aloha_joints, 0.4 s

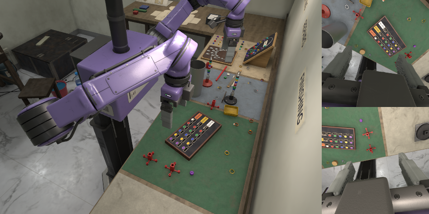R joints 147 51 70 110 -3 -128 103, 384 -192 461, 0 0 -100, 0 -100 0, 94. L joints 153 54 56 106 -9 -125 112, 420 253 443, 0 0 -100, 41 -91 0, 94. Torso joints 799. Base. Camera 563 -606 930, -34 62 -70, 88 47 -1
[2.670, 0.942, 0.973, 1.853, -0.158, -2.174, 1.963, 1.00, 2.561, 0.882, 1.221, 1.915, -0.053, -2.239, 1.801, 1.00, 0.799, 0.000, 0.000, 0.000]

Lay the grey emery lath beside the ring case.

[2.642, 1.313, 0.802, 1.973, -0.496, -2.157, 2.042, 0.48, 2.379, 0.982, 1.241, 2.090, -0.328, -2.059, 1.754, 0.22, 0.799, 0.000, 0.000, 0.000]
